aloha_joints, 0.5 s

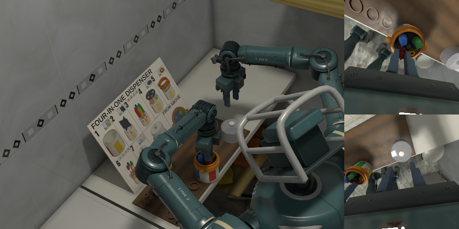R joints 115 39 -115 75 -69 87 23, 549 -270 189, -1 0 -100, 13 -99 0, 38. L joints 105 1 -105 79 108 -77 105, 454 -68 127, 1 -3 -100, 51 -86 3, 13. Torso joints 337. Base. Camera -467 706 1450, 60 -42 -68, -64 -76 -9
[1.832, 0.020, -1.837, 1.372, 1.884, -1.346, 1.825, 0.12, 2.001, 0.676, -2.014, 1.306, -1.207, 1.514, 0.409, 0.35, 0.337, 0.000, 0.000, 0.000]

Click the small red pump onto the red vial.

[1.825, 0.017, -1.838, 1.358, 1.905, -1.357, 1.810, 0.08, 2.002, 0.676, -2.013, 1.306, -1.206, 1.515, 0.409, 0.35, 0.336, 0.000, 0.000, 0.000]
